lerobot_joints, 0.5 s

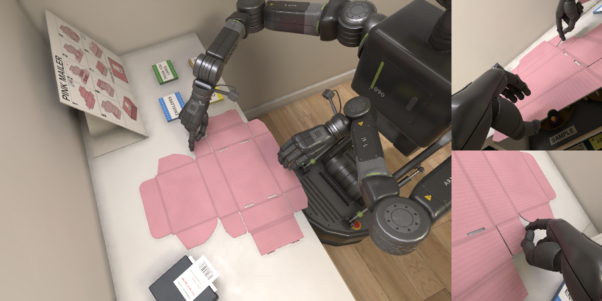R joints 80 60 -70 98 72 -63 17, 563 -295 17, -7 -3 -100, 93 35 -8, 0, tips 33 78 94, 29 110 122, 6 40 64, -10 38 59, -22 37 54. L joints 92 7 -102 133 19 -111 108, 387 -56 45, 40 -7 -91, -90 16 -41, 46, tips 15 -16 124, 21 -77 125, 4 -78 125, -12 -78 122, -28 -80 109. Torso joints 183. Base. Camera 731 202 781, -23 -45 -86, -85 52 -5
{"right_j1.pos": 80.1, "right_j2.pos": 60.4, "right_j3.pos": -69.9, "right_j4.pos": 98.3, "right_j5.pos": 71.8, "right_j6.pos": -63.3, "right_j7.pos": 17.1, "right_grip.pos": 0, "right_thumb_x.pos": 32.7, "right_thumb_y.pos": 77.7, "right_thumb_z.pos": 94.2, "right_index_x.pos": 28.9, "right_index_y.pos": 109.5, "right_index_z.pos": 121.7, "right_middle_x.pos": 5.7, "right_middle_y.pos": 40.3, "right_middle_z.pos": 64.3, "right_ring_x.pos": -10.4, "right_ring_y.pos": 37.5, "right_ring_z.pos": 58.8, "right_little_x.pos": -22.0, "right_little_y.pos": 37.3, "right_little_z.pos": 54.3, "left_j1.pos": 91.9, "left_j2.pos": 6.9, "left_j3.pos": -101.6, "left_j4.pos": 132.6, "left_j5.pos": 19.3, "left_j6.pos": -111.2, "left_j7.pos": 107.7, "left_grip.pos": 48, "left_thumb_x.pos": 15.3, "left_thumb_y.pos": -16.1, "left_thumb_z.pos": 124.5, "left_index_x.pos": 20.7, "left_index_y.pos": -77.1, "left_index_z.pos": 125.3, "left_middle_x.pos": 3.6, "left_middle_y.pos": -77.7, "left_middle_z.pos": 125.3, "left_ring_x.pos": -12.1, "left_ring_y.pos": -78.3, "left_ring_z.pos": 121.6, "left_little_x.pos": -27.6, "left_little_y.pos": -79.8, "left_little_z.pos": 109.2, "t1.pos": 182.6, "forward.pos": 0.0, "left.pos": 0.0, "turn_left.pos": 0.0}

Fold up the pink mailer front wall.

{"right_j1.pos": 83.5, "right_j2.pos": 58.6, "right_j3.pos": -68.0, "right_j4.pos": 99.9, "right_j5.pos": 78.3, "right_j6.pos": -69.1, "right_j7.pos": 8.2, "right_grip.pos": 0, "right_thumb_x.pos": 33.1, "right_thumb_y.pos": 78.4, "right_thumb_z.pos": 94.1, "right_index_x.pos": 28.9, "right_index_y.pos": 110.3, "right_index_z.pos": 120.9, "right_middle_x.pos": 5.7, "right_middle_y.pos": 40.3, "right_middle_z.pos": 64.2, "right_ring_x.pos": -10.5, "right_ring_y.pos": 37.6, "right_ring_z.pos": 58.8, "right_little_x.pos": -21.6, "right_little_y.pos": 37.4, "right_little_z.pos": 54.3, "left_j1.pos": 92.4, "left_j2.pos": 8.7, "left_j3.pos": -102.0, "left_j4.pos": 133.8, "left_j5.pos": 18.7, "left_j6.pos": -109.0, "left_j7.pos": 106.8, "left_grip.pos": 49, "left_thumb_x.pos": 15.4, "left_thumb_y.pos": -15.9, "left_thumb_z.pos": 124.4, "left_index_x.pos": 20.7, "left_index_y.pos": -76.9, "left_index_z.pos": 125.2, "left_middle_x.pos": 3.6, "left_middle_y.pos": -77.6, "left_middle_z.pos": 125.3, "left_ring_x.pos": -12.1, "left_ring_y.pos": -78.1, "left_ring_z.pos": 121.6, "left_little_x.pos": -27.6, "left_little_y.pos": -79.6, "left_little_z.pos": 109.2, "t1.pos": 182.6, "forward.pos": -0.1, "left.pos": 0.0, "turn_left.pos": 0.0}
